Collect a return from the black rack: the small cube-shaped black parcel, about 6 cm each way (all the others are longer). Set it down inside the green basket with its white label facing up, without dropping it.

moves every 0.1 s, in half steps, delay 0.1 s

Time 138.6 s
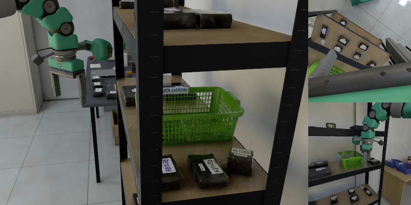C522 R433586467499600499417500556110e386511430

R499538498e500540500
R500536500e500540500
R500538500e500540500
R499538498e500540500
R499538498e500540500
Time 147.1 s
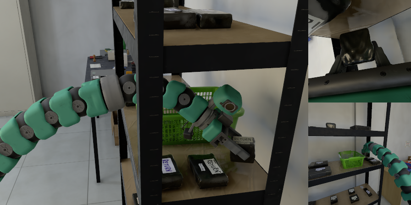C522 R563604423578560482525497597050e452570429

R501486502501498495500
R503470505501494490500
R506450510504490484500
R510434517507486477500
R509426523509484476500
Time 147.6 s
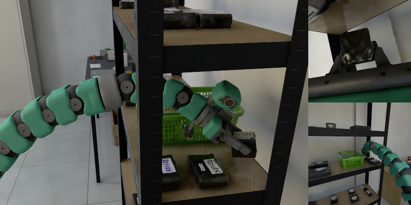C522 R564599424582555486521494598050e450568427

R509424527509484473500
R509430530515484474500
R507434538516484476500
R502440550518486480500
R498446562519488481500
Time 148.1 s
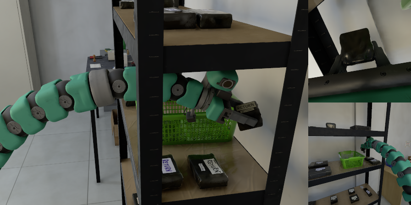C522 R567580432593536504504480598050e445564424

R493464572514488489500
R488480580509488495500
R483496583499488498500
R479510581491488501500
R471522576484488505500
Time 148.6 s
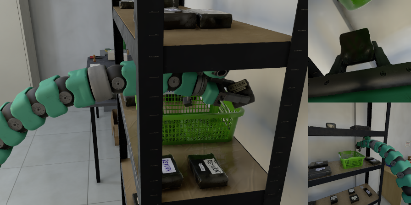C522 R565573452595526517491471595050e443563430

R464532571480488510500
R460542562478490514500
R463550551478490518500
R465556542480492521500
R470562535481494523500
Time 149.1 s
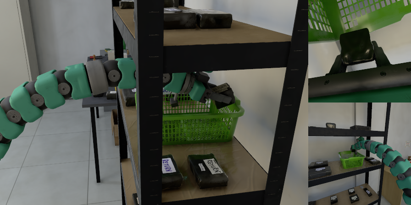C522 R556583471590539521483487598050e439561440

R474566530481496523500
R479570522484496524500
R484564517487496522500
R488560512491498520500
R493548507494500513500
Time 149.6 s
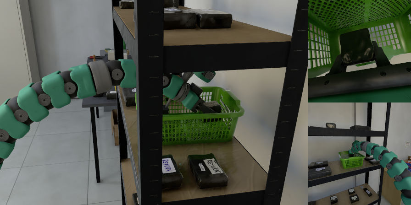C522 R549602478579560517480499598050e440565447

R497540502495500508500
R499528498498500504500
R499516498
R497506499
hold
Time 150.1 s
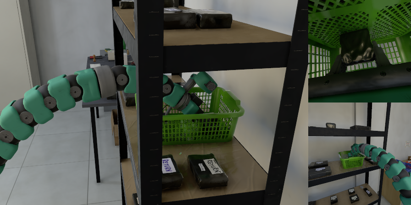C522 R548612479574565515480500598050e442567449

hold
R500498500500500500500
hold
hold
hold
R499498498500500500538
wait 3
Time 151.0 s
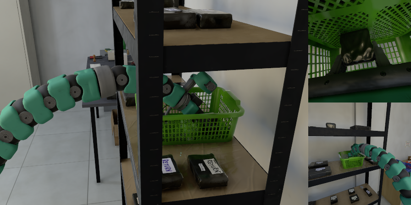C522 R548612479574565515480500598064e442567448

hold
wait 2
R498490501
R495480503501498497500
R488458512502498492500
R484436519504496484500
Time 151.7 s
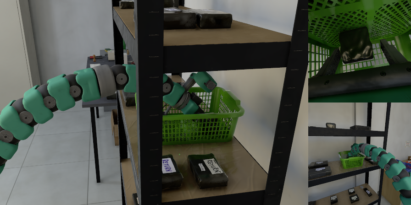C522 R548610480575565516479500598088e442567448

R477426535504494479500
R473424544505494478500
R471430555506494480500
R473436559505492481500
R474444561504492484500
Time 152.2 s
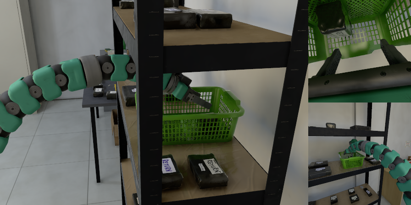C522 R542592490584550522475500597088e431560452

R477452551505494485500
R480462540504494488500
R484474528504496491500
R493488511502498496500
R498496504
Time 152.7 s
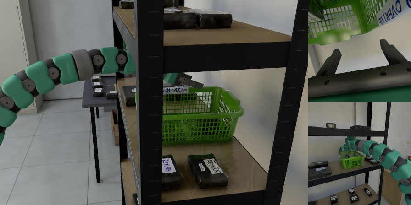C522 R537581503588538528470501595088e424558458

hold
hold
hold
hold
hold
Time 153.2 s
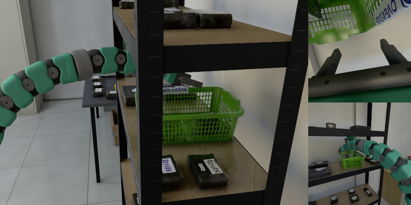C522 R537581503588538528469501595088e424558458

hold
hold
hold
hold
hold
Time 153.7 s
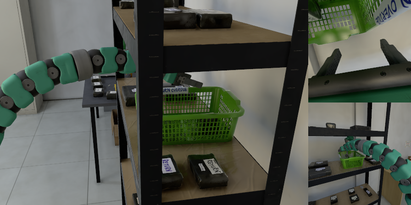C522 R537581503588538528469501595088e424558458

done
